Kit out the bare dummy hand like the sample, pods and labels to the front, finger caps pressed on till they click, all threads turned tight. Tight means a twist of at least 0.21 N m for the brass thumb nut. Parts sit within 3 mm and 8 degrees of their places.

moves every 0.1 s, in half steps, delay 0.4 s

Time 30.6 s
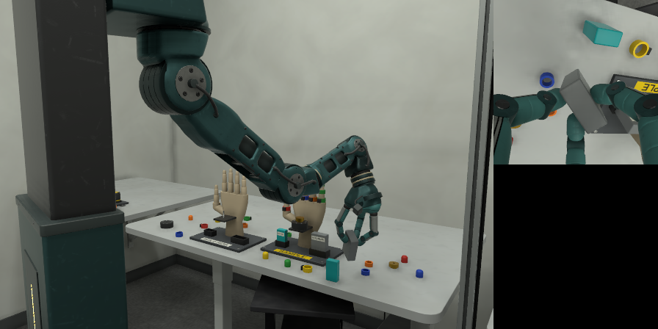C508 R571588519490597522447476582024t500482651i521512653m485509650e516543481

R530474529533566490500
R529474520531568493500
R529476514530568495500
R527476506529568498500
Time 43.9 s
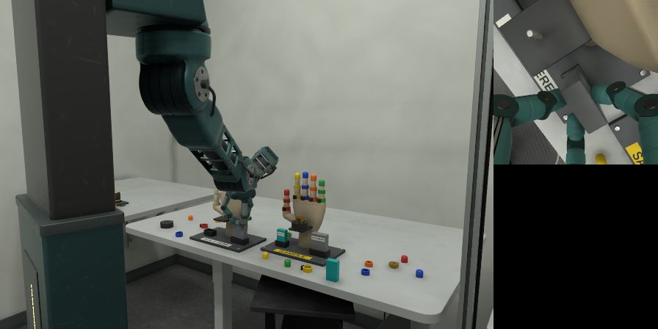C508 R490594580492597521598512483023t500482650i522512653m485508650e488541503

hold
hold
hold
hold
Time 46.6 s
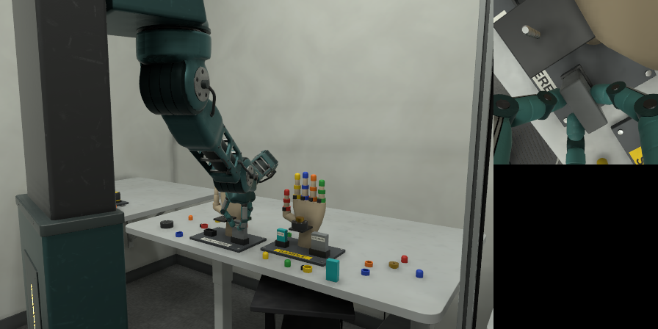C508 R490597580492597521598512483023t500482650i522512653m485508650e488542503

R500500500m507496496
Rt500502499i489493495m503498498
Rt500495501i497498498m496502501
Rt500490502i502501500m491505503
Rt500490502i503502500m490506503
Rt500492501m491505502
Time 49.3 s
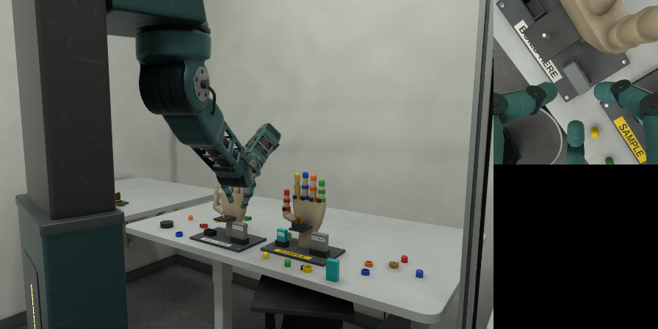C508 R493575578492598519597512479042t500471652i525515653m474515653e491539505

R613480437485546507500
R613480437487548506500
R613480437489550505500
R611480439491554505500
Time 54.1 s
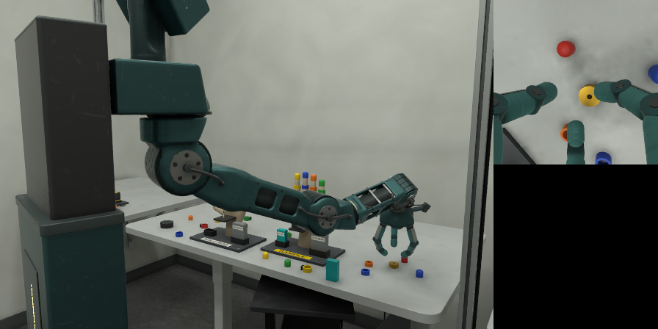C508 R604603534509596526470528409042t500471652i526515653m474515653e535559474

R500526500
R500518500
R500512500
R500506500
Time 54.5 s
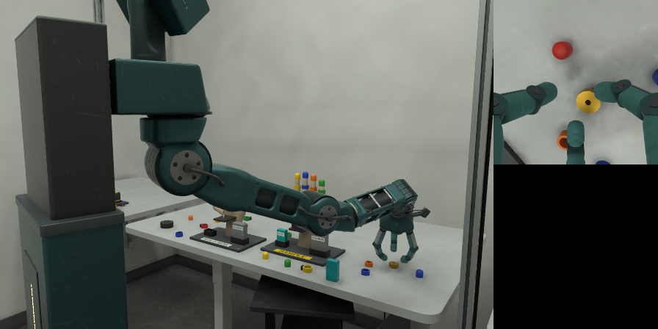C508 R604607534508596526470528409042t500471652i526515653m474515653e535559474

hold
Rt500503500i497498500m503498500
Rt500505500i495497500m505497500
Rt500505500
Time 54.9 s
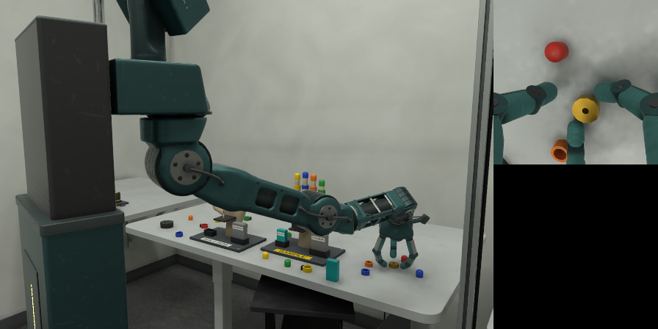C508 R604611534508596526470528409042t500471652i525515653m474515653e535559474

Rt500505500i496497500m504497500
Rt500501499i498499499m502499499
Rt500504498i494496497m506496497
Rt500506497i490494495m510494495
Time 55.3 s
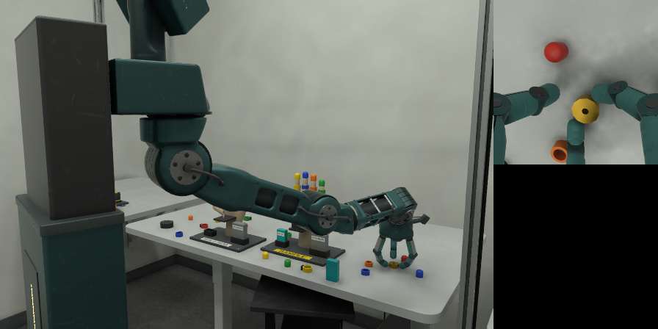C508 R604611534508596526470528409034t500474652i522513653m478513652e535559474

hold
hold
hold
hold
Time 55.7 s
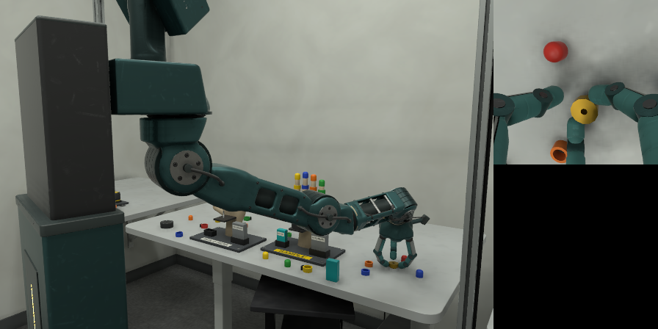C508 R604612534508596526470527409028t500479651i520512652m480512652e535559474

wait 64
R500486500
R496470501
R477452507501494502500
R452442514500486508500
R425436516499478511500
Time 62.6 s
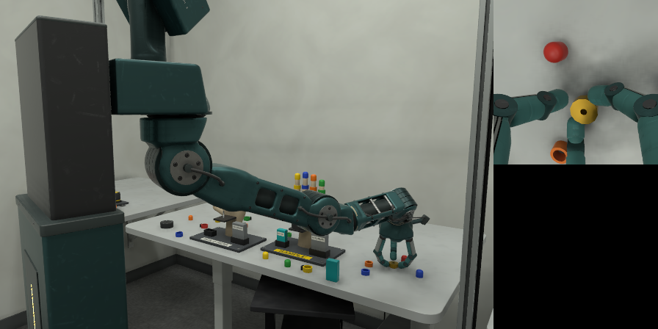C508 R604612534508596526470528409025t500483649i520511652m480511652e535559474

R406432514497474511500
R389440506495470510500
R381446500495470510500
R374460498494468508500
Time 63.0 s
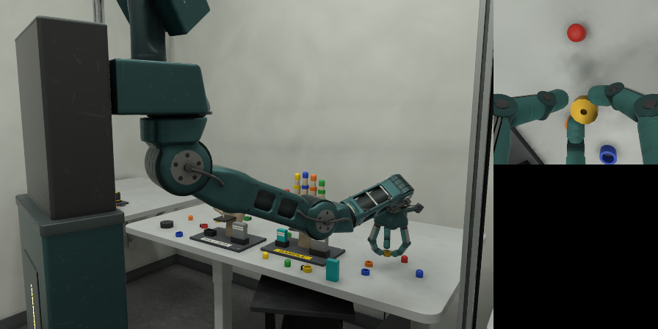C508 R598601536504596527475527407025t500483649i520511652m480511652e533562474

R370470499495466504500
R368480504497462503500
R369488510499462504500
R369496516500460506500
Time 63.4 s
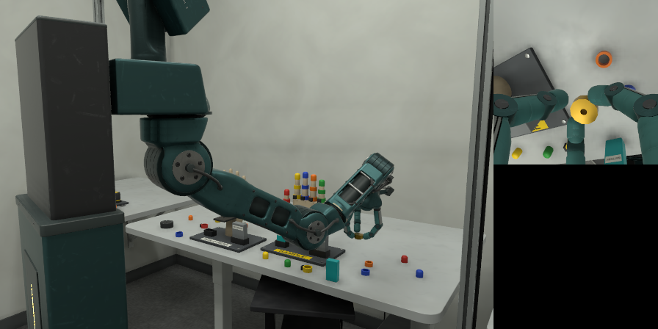C508 R575590536493597524493523403025t500483649i520511652m480511652e528568476

R371502522502458508500
R374512532505454509500
R377526541504454507500
R383542550504454501500
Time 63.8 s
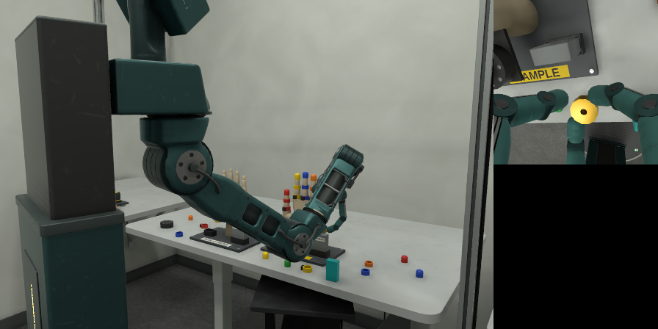C508 R548586537487597520518522404025t500483649i520511652m480511652e520577479

R390552552507454496500
R400560549510458493500
R409562544512462492500
R427560535510470493500
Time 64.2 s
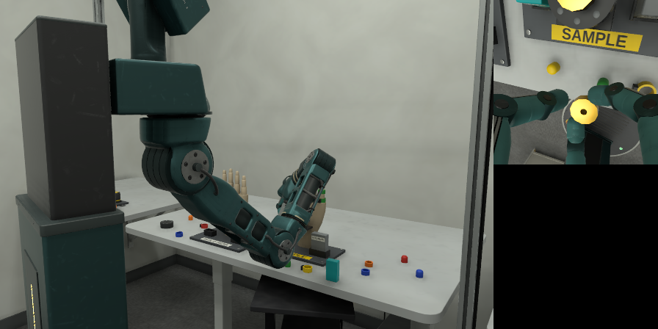C508 R522589544478596516545525414025t500483649i520511652m480511652e511582484

R445552525508478493500
R469542514505488496500
R485532505502494499500
R498516501500498500500
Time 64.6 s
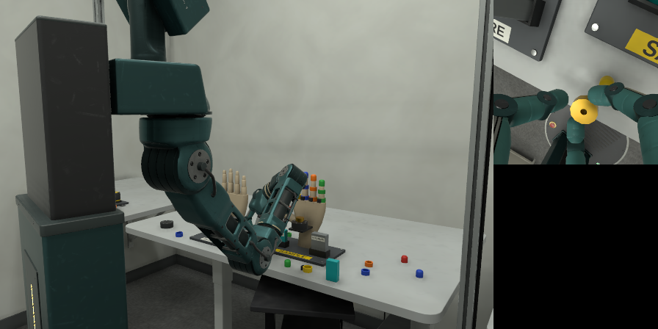C508 R502602553478596516570527433025t500483649i520511652m480511652e498588488

hold
R500500500
hold
hold
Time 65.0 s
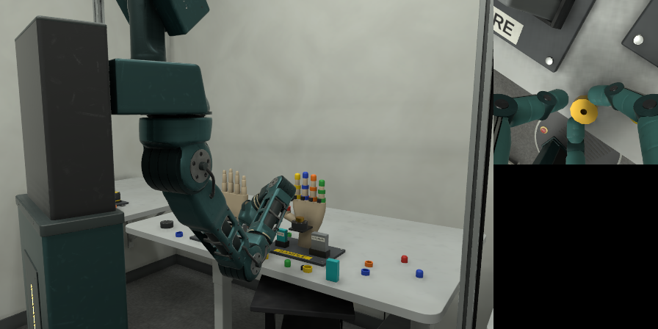C508 R496610556479596517575527440025t500483649i520511652m480511652e492592487

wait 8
R500502500
R500506500
R500508500
R500506500
R500504500t500497501i494497498m505497498
Rt500493503i500500499m500500499
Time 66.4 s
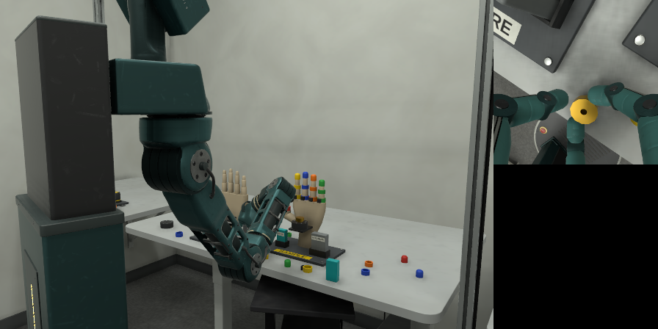C508 R496610556479596517575527440025t500483649i520511652m480511652e492592486

Rt500490503i504502501m496502501
Rt500492502i505503501m495503501
hold
Ri504502501m496502501
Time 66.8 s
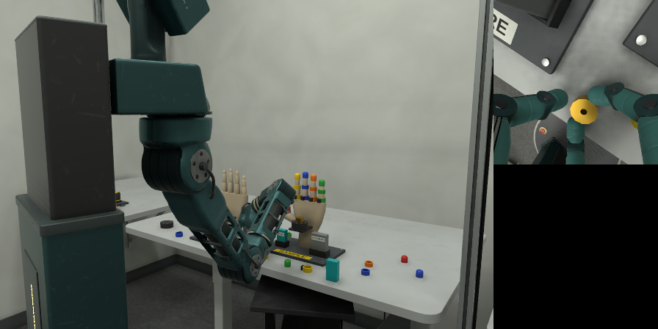C508 R496612556479596517575527440026t500481650i520511652m480512652e492593486

hold
Ri503502501m497502501
Rm497502501
hold
R500500500
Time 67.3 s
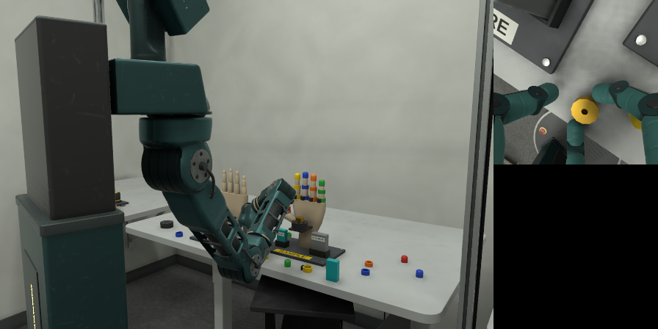C508 R496611556479596517575527440039t500472653i524514652m476514652e492593486

R500488500
R502474499t500503500i499499500m501500501
R508462498500502500500t500502499i497498499m503498499
R519460492500506500500t500505498i492495497m508495497
R542462481499516502500t500500501i499500500m501499500
R570468469499528504500t500502500i497498499m503498499
R596470457499538504500t500500501i501500501m500500501
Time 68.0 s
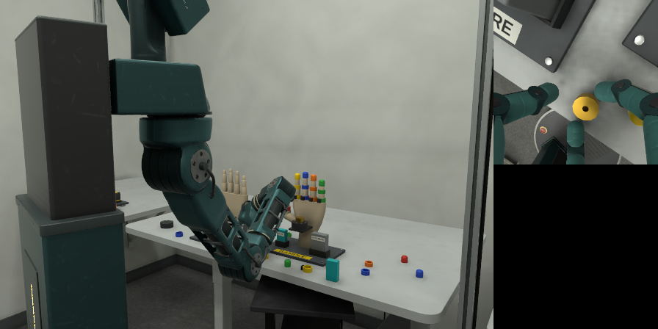C508 R496609556479596517575527440041t500473653i526515653m474515653e492592487

R612470450499544504500t500502499i497498499m503498499
R622470447501548504500t500499500i501500501m499500501
R622470449505550503500
R623470450507550502500t500499501
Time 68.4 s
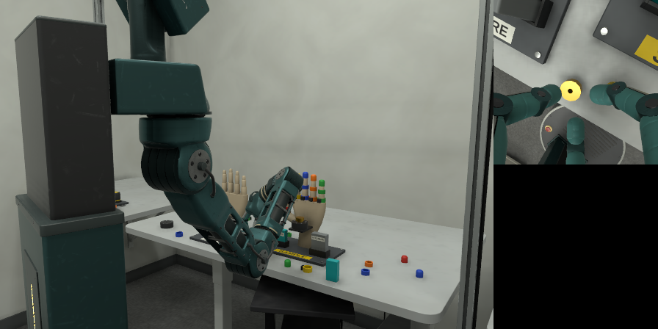C508 R505601552480596519568527432033t500475652i521512652m479512652e497590486

R624472452509548503500
R624476452509548503500
R626482454507548504500
R627490456506548505500
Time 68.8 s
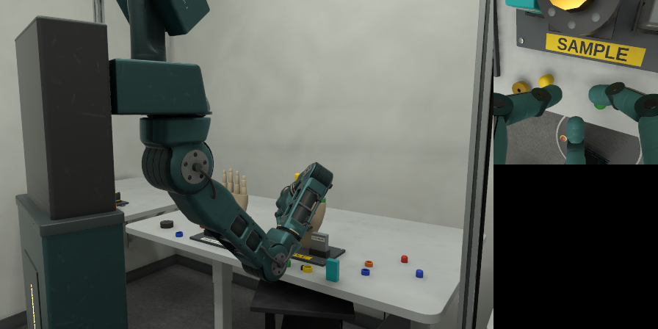C508 R529595542484595526541530414031t500475652i521512652m479512652e508588479

R629498457506548505500
R628508459506548505500
R629514463506548505500
R628520468506548500500
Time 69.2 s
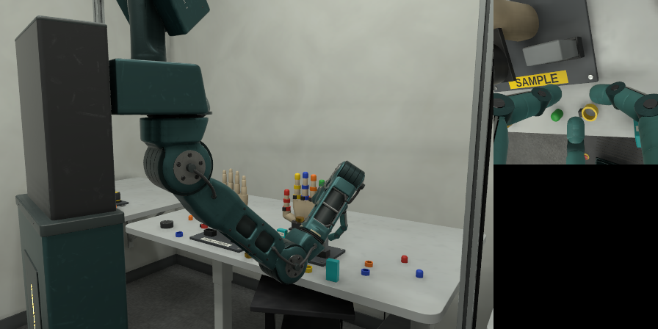C508 R555590533492593536509537407032t500475653i521512652m479512653e517585470

R627522470507546494500
R622524469505544488500
R615526465504540484500
R595528469502534485500
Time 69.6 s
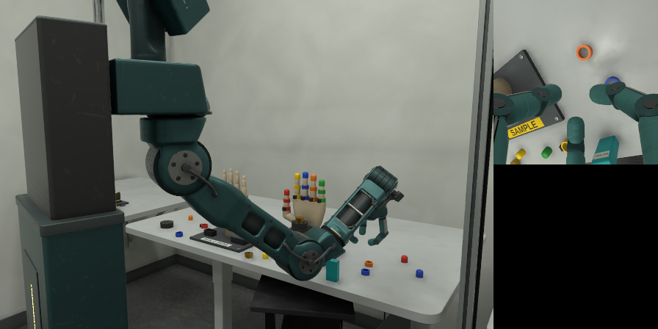C508 R582591525501591541476540412032t500475653i521512652m479512653e525580464

R574530474500526485500
R543530485499516490500
R520528492498508494500
R506518498
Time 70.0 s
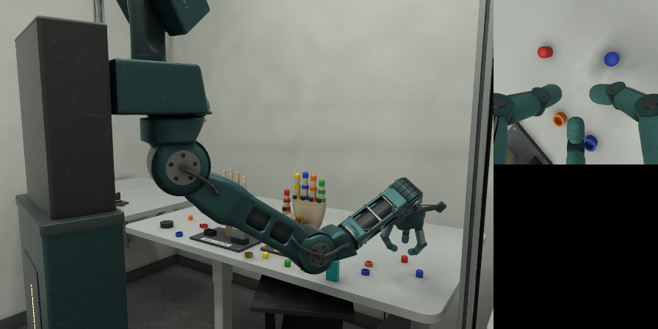C508 R608595518518589542452545425032t500475653i521512652m479512653e530575461

hold
hold
hold
hold
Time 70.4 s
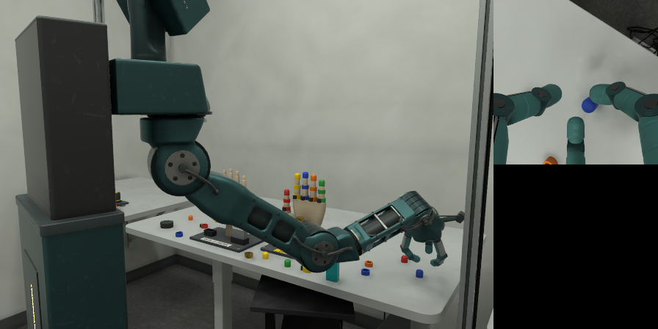C508 R619601514529588538446548431032t500475653i521512652m479512653e531575460

hold
R495502504
R492506507
R487512512
R486516515
R487524512
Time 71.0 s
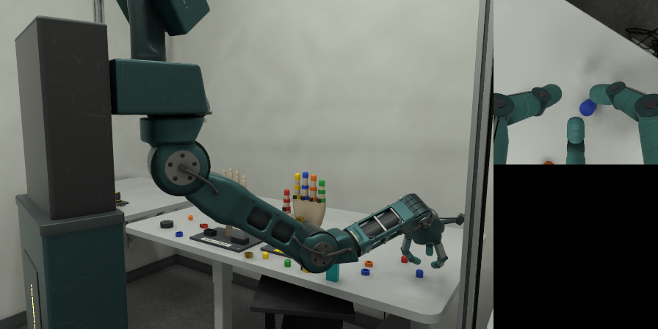C508 R619602514530588538446548431032t500475653i521512652m479512653e531575460

R495528504
R498528501
R500524500
R500518500
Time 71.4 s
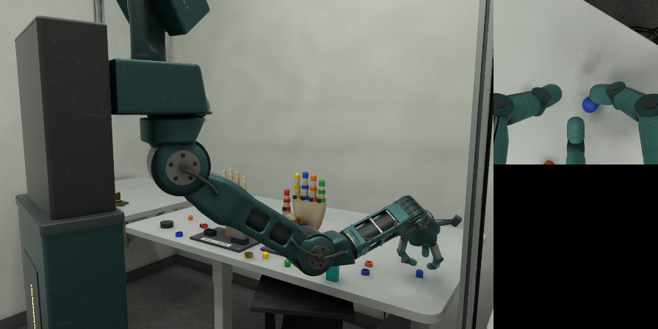C508 R617604516530588538446548431032t500475653i521512652m479512653e529577461

R500510500
R500506500
hold
Rt500506500i496498500m504498500
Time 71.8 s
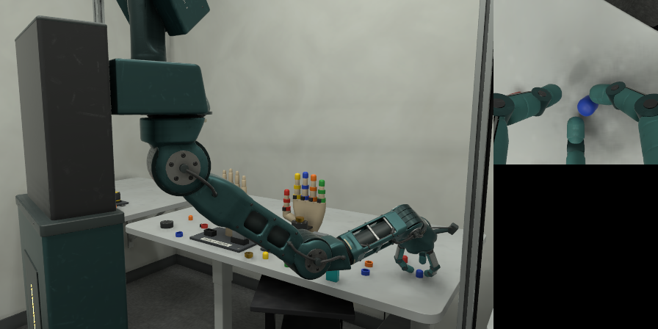C508 R616610517530588538446548431032t500475653i521512652m479512653e528579461

hold
Rt500506500i496498500m504498500
Rt500504500i496498500m504498500
R500500500t500502500i499499500m501499500
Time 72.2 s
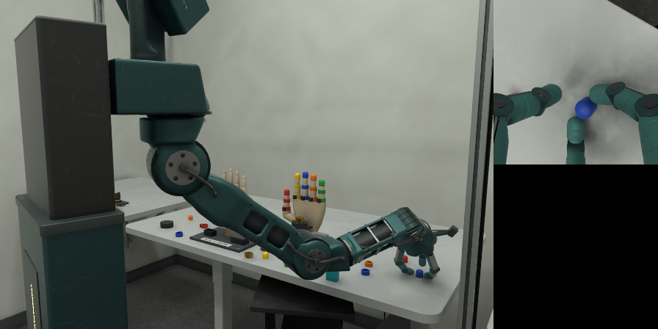C508 R616611517530587538446548431032t500475653i521512652m479512652e528579461

Rt500504498i495497498m505497498
Rt500505497i493496496m507496496
hold
Rt500504499i493496497m507496497
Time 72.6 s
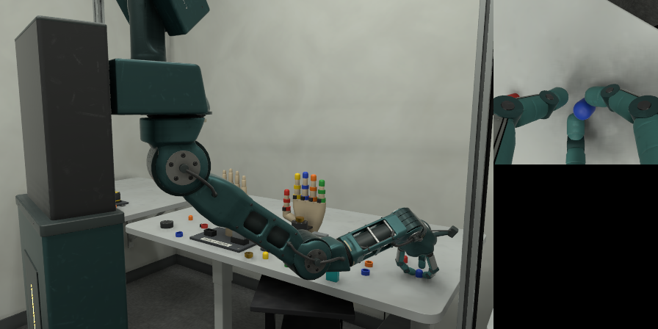C508 R616611517530588538446548431020t500483653i517510652m483510653e528579461

hold
hold
hold
hold
